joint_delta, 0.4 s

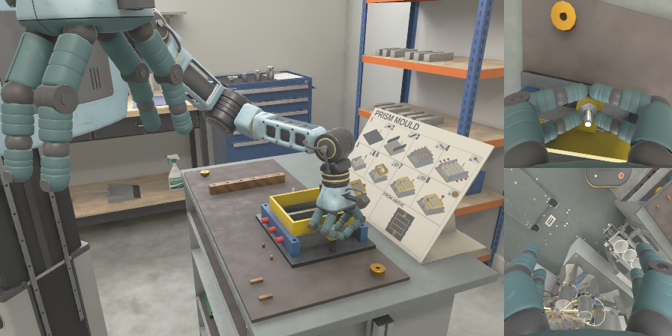R joints -43 132 60 105 -59 90 139, 427 -197 454, 0 0 -100, 0 100 0, 112, tips 19 -66 131, 19 66 131, -19 66 131, -19 -66 131. L joints 19 41 -25 83 -134 80 -109, 474 352 61, 10 -6 -99, -53 -85 0, 1, tips 18 9 109, 19 -8 108, -19 -14 109, -19 14 109. Torso joints 886. Base. Camera 658 -402 539, -44 82 -37, 89 46 -3

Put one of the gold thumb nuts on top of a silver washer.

R500499500501500500500500 L506523511546519539518529t500514500i500485501m500491500r500509500 B500500500
